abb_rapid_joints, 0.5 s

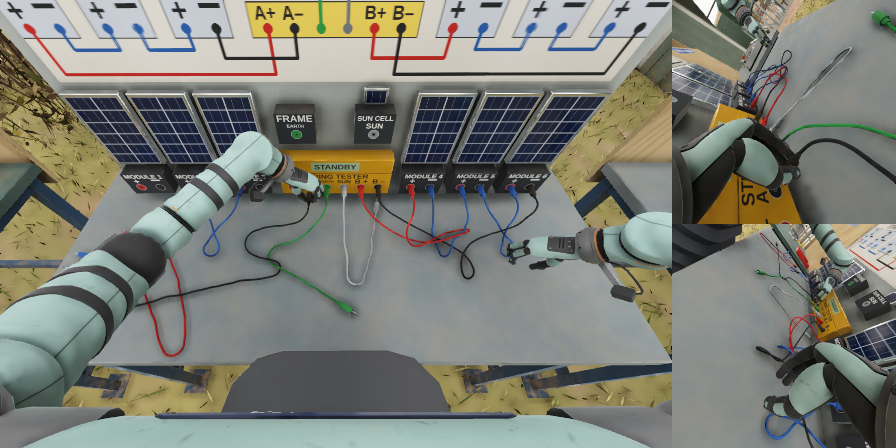R joints 26 95 -62 104 143 -32 -80, 349 -412 89, 13 -6 -99, 42 91 0, 26, tips 12 20 104, 18 58 105, 3 58 105. L joints 47 23 -37 68 93 -77 -43, 538 67 83, 20 0 -98, 0 100 0, 8, tips 12 -28 104, 17 -49 105, 3 -49 105. Torso joints 390. Base. Head 0 54. Camera 74 -2 631, 57 0 -82, 0 -100 0
T_ROB_R: MoveAbsJ [25.5,94.8,-61.8,104.3,143.2,-32.2,-79.9], vmax, fine, tool0;
T_ROB_R: g_MoveTo 26.0;
T_ROB_R: Set_thumb [12.5,19.8,104.4];
T_ROB_R: Set_index [17.6,58.4,104.9];
T_ROB_R: Set_middle [3.0,58.4,105.3];
T_ROB_L: MoveAbsJ [47.0,23.4,-36.5,67.8,93.4,-77.4,-43.1], vmax, fine, tool0;
T_ROB_L: g_MoveTo 8.5;
T_ROB_L: Set_thumb [12.4,-28.0,104.4];
T_ROB_L: Set_index [17.3,-48.9,105.1];
T_ROB_L: Set_middle [3.4,-49.4,105.3];
Set_torso [389.9];
Set_base [0.0,0.0,0.0];
Set_head [-0.1,54.1];

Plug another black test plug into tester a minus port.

T_ROB_R: g_MoveTo 25.9;
T_ROB_R: Set_thumb [12.7,19.9,104.1];
T_ROB_L: MoveAbsJ [47.8,22.6,-36.1,65.6,92.3,-75.9,-45.0], vmax, fine, tool0;
T_ROB_L: g_MoveTo 0.0;
T_ROB_L: Set_thumb [14.4,-46.8,97.4];
T_ROB_L: Set_index [16.8,-37.2,100.6];
T_ROB_L: Set_middle [3.7,-42.7,102.4];
Set_base [0.1,0.1,0.0];
